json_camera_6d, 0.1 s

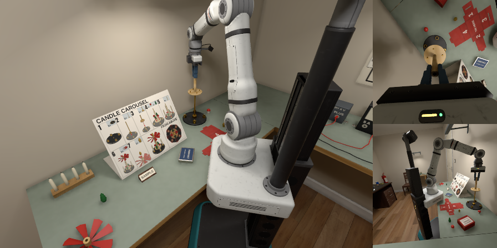R 49 -282 1127, 2 82 58, 26 56 -79, 15. Base. Camera 725, -1 -82 -58
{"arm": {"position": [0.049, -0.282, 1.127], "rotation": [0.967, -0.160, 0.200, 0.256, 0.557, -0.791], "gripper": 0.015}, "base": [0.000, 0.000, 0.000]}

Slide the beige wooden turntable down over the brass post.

{"arm": {"position": [0.049, -0.268, 1.137], "rotation": [0.967, -0.159, 0.200, 0.256, 0.557, -0.790], "gripper": 0.000}, "base": [0.000, 0.000, 0.000]}
